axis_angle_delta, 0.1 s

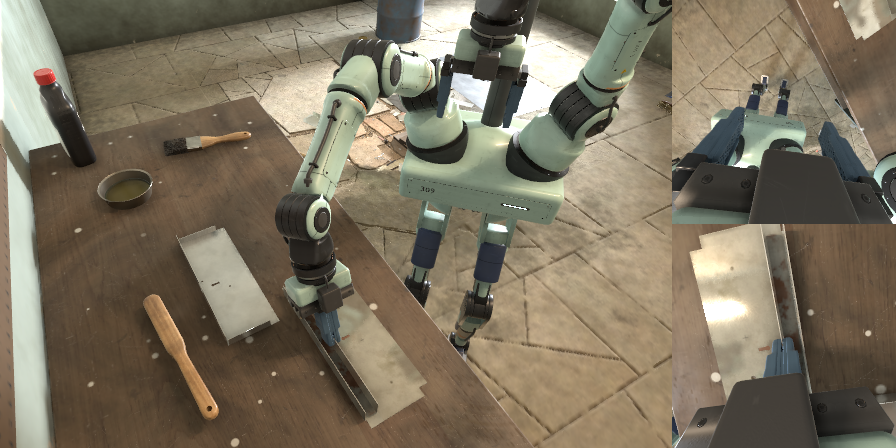R 588 -210 907, 23 26 -94, 74 -67 0, 1. L 292 -58 1189, 0 0 -100, 0 -100 0, 94. Camera 991 -79 1583, -68 -21 -70, -29 96 0

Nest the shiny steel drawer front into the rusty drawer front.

right position: 0.0 0.0 -0.1; gripper: 1.3
